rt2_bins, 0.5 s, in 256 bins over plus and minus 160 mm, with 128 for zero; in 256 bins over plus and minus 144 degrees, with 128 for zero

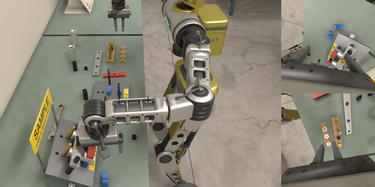R 300 -330 172, 0 -1 -100, 100 -10 0, 26. L 409 495 175, -1 -18 -98, 100 -1 -1, 110. Base. Camera 355 1099 924, -9 -76 -65, -99 12 0

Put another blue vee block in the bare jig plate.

0 128 128 128 128 128 128 196 128 129 55 128 128 128 168 128 128 128
